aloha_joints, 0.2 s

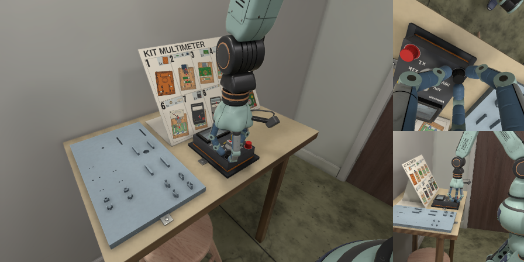R joints 4 27 127 2 19 -103, 367 -28 46, 0 0 -100, -12 99 0, 24, tips 0 -20 146, 17 10 146, -17 10 147. Torso joints 290. Camera 33 255 399, 73 -40 -55, -49 -87 -1
[0.074, 0.471, 2.218, 0.039, 0.333, -1.797, 0.17, 0.000, -0.020, 0.146, 0.017, 0.010, 0.146, -0.017, 0.010, 0.147, 0.290]

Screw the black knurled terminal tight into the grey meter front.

[0.071, 0.469, 2.222, 0.021, 0.324, -2.248, 0.17, 0.000, -0.020, 0.146, 0.016, 0.009, 0.146, -0.017, 0.010, 0.147, 0.290]
